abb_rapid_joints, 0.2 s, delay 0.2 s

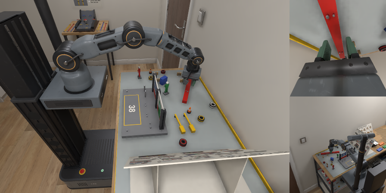R joints -3 67 50 11 59 111, 688 65 60, 6 16 -98, -92 39 1, 44. Torso joints 572. Base. Camera 375 -661 609, 4 74 -67, 100 -5 1
MoveAbsJ [-3.2,66.8,50.3,10.8,59.1,110.7], vmax, fine, tool0;
g_MoveTo 44.4;
Set_torso [571.6];
Set_base [0.0,0.0,0.0];

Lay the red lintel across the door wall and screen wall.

MoveAbsJ [-3.5,70.0,48.2,10.9,57.9,110.7], vmax, fine, tool0;
Set_base [0.1,0.0,0.0];
